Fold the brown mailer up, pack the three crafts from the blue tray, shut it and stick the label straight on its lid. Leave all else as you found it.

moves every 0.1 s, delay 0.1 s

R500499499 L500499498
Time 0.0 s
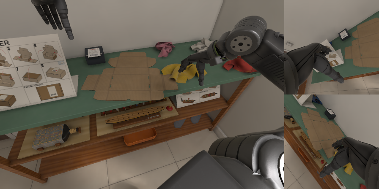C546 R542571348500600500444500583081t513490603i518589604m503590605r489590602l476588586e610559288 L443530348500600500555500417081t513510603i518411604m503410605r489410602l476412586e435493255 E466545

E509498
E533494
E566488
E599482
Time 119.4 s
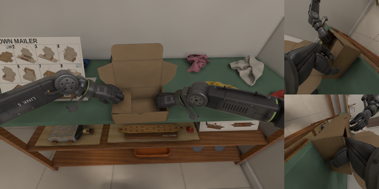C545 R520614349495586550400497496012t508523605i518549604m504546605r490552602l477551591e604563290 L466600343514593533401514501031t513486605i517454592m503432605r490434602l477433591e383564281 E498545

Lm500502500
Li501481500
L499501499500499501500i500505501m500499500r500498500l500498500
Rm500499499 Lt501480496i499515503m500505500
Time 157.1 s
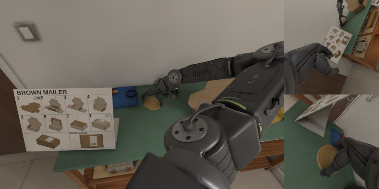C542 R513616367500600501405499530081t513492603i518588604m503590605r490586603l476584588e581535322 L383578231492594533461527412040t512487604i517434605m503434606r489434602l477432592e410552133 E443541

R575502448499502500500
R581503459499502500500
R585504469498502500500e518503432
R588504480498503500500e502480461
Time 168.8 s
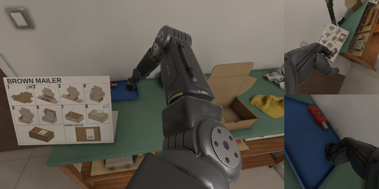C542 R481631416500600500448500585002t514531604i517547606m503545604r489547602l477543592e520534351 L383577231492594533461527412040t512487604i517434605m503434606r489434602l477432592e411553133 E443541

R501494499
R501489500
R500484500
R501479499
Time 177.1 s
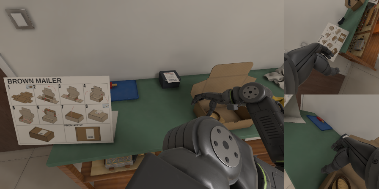C542 R558603347471596499451487586069t513498605i517580606m503580606r490580603l477579590e585590260 L383577231492594533461527412040t512487604i517434605m503434606r489434602l477432592e410553134 E443541

R414500530500501504500
R418501539500503502500
R424502549501505501500
R429502557501506501500
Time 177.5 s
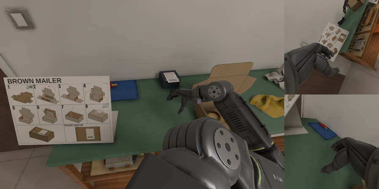C542 R530603355466594497453486587069t513498605i517580606m503580606r490581603l478578590e585593274 L383577231492594533461527412040t512487604i517434605m503434606r489434602l477432592e410553134 E443541

R433502562501507501500
R435502565501508501500
R436502566502509500500
R437502566502509500500
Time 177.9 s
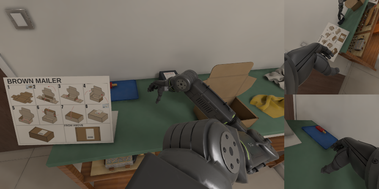C542 R508605374466594499459486590069t513498605i517580606m503580606r490581603l478578590e580594301 L383577231492594533461527412040t512487604i517434605m503434606r489434602l477432592e410553133 E443541

R437502566502509500500
R438503565502509500500
R441503561502508500500
R445502556502508500500
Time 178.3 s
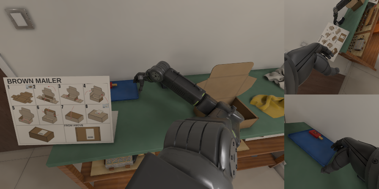C542 R488606395466594502467486593069t513498605i517580606m503580606r490581603l478578590e568587326 L383577231492594533461527412040t512487604i517434605m503434606r489434602l477432592e410553133 E443541

R448503550502508500500
R448504545503508500500
R443505539503507501500
R435507532502506501500
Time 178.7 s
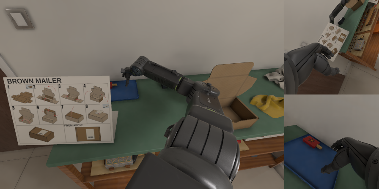C542 R470608411467594505475486596069t513498605i517580606m503580606r490581603l478578590e551579342 L383577231492594533461527412040t512487604i517434605m503434606r489434602l477432592e410553133 E443541

R431509525502505501500
R433509520502504500500
R445507514502503500500
R464503507
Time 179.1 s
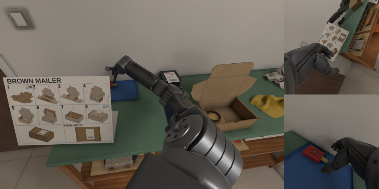C542 R451612421466594507481486597069t513498605i517580606m503580606r490581603l478578590e526585345 L383577231492594533461527412040t512487604i517434605m503434606r489434602l477432592e411553133 E443541

hold
R494499500501501500500
hold
hold
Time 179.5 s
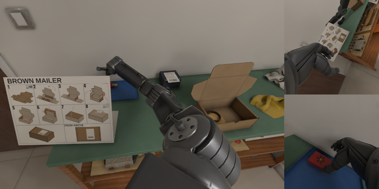C542 R442613423467594509482485597069t513498605i517580606m503580606r490581603l478578590e516585345 L384577231492594533461527412040t512487604i517434605m503434606r489434602l477432592e411553133 E443541

R491509501501502500500
R483518502501503500500
R480525502500504500500
R483527502
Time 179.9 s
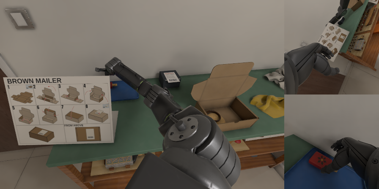C542 R439615424467594510484484597069t513498605i517580606m503580606r490581603l478578590e512586345 L383577231492594533461527412040t512487604i517434605m503434606r489434602l477432592e410553133 E443541

R489525501
R495523500
R499521499501501500500
R500519499
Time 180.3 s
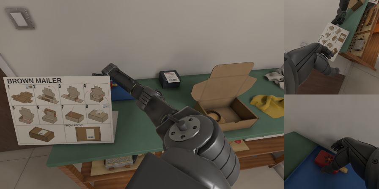C542 R435623425467594510486485598069t513498605i517580606m503580606r490581603l478578590e506587343 L384577231492594533461527412040t512487604i517434605m503434606r489434602l477432592e411553133 E443541

R501514499
hold
hold
hold
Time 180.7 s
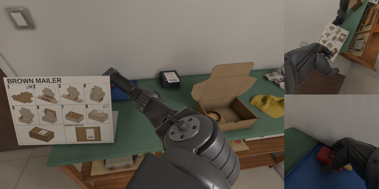C542 R435629425467594511487484598069t513498605i517580606m503580606r490581603l478578590e504588342 L384577231492594533461527412040t512487604i517434605m503434606r489434602l477432592e411553133 E443541

hold
hold
hold
R501498498
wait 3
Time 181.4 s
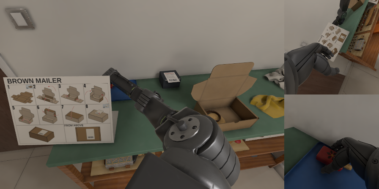C542 R435628424467594511487484598069t513498605i517580606m503580606r490581603l478578590e505588342 L384577231492594533461527412040t512487604i517434605m503434606r489434602l477432592e411553133 E443541

hold
Rt500503500i500496500m501495500r500496500l499494501
hold
Rt500503500m500495500l499496501
Rt500503500i500497500m500495500r500496500l499504499
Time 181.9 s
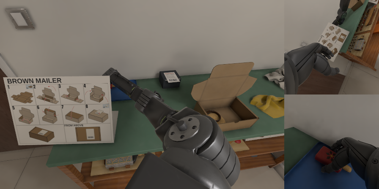C542 R435628424467594511487484598063t513501605i517577606m504576606r490577603l477571593e505588342 L384577231492594533461527412040t512487604i517434605m503434606r489434602l477432592e411553133 E443541

Rt499503500i500497500m500495500r500496500
Rt499503500i500496500m500495500r500496500
Rt500503500i500497500m500495500r500496500l500502499
Rt500503500i500496500m500495500r500496500
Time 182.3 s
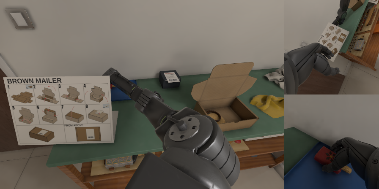C542 R435628424467594511487484598055t512504605i517573606m503571606r490573603l476576591e505588342 L384577231492594533461527412040t512487604i517434605m503434606r489434602l477432592e411553133 E443541

Ri500496500m500498500r500496500
Rt500498500i500496500m500500499r500495500
Rt500499500i500501500m500499500r500495500l500499501
Rt500507500i500498500m500497500l500497501
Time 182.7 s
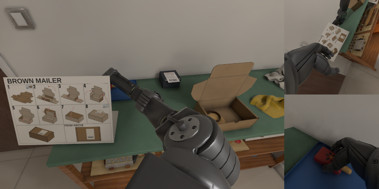C542 R435628424467594511487484598053t512503605i517570606m503569605r490568603l477576591e505588342 L384577231492594533461527412040t512487604i517434605m503434606r489434602l477432592e411553133 E443541

Rt501516499i500495499m500495499
Rt501519499i500491499m500495499r500497499l500499500
Rm500495499r500496499
R501498499t500519498i500490499m500492499l500499500
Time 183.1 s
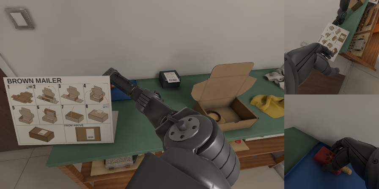C542 R435628424467594511487484598050t513506605i517569605m503568605r490566602l477573592e505588342 L384577231492594533461527412040t512487604i517434605m503434606r489434602l477432592e411553133 E443541

Rl500499500
hold
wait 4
R501497500
R501494500
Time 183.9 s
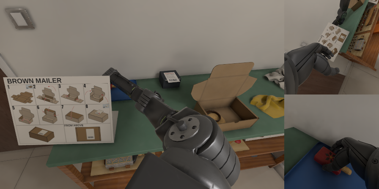C542 R435628424467594511487484598050t513506605i517569605m503567606r490566602l477573592e505588342 L384577231492594533461527412040t512487604i517434605m503434606r489434602l477432592e411553133 E443541

R501489499
R501483499
R501479499t499519498l500499500
R501475499
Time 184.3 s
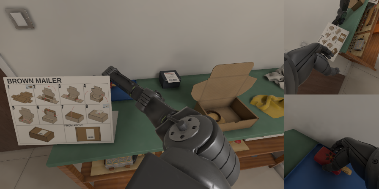C542 R435625424467594511487484598050t513506605i517569605m503567606r490566602l477573592e505588342 L384577231492594533461527412040t512487604i517434605m503434606r489434602l477432592e411553133 E443541

R500477499
R501484499
hold
hold
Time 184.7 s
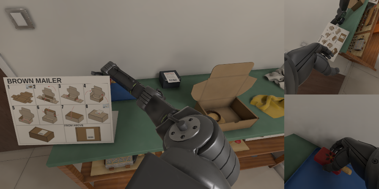C542 R435619424467594511487484598050t513506605i517569605m503567606r490566602l477572592e506586343 L384577231492594533461527412040t512487604i517434605m503434606r489434602l477432592e411553133 E443541

hold
hold
R515490497
R530481495
R546473490
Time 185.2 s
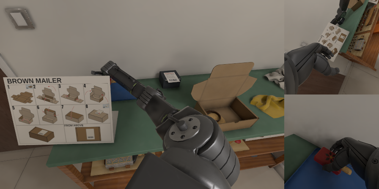C542 R436618424467594511487484598050t513506605i517569605m503567606r490566602l477572592e508586343 L384577231492594533461527412040t512487604i517434605m503434606r489434602l477432592e411553133 E443541

R555470485500499500500e566495505
R561472475499497500500
R563476466499494500500
R562481457499493500500
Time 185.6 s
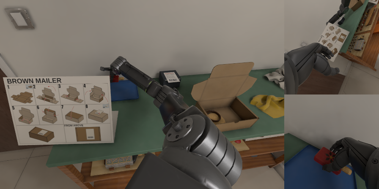C542 R451610420467594511487483598050t513506605i517568605m503567606r490566602l477572592e527586345 L384577231492594533461527412040t512487604i517434605m503434606r489434602l477432592e411553133 E443541

R558484451499491500500t498519498l500499500e583474483
R555486447499490499500e571489473
R556487445499490499500e560511461
R560487446499490499500e554521452
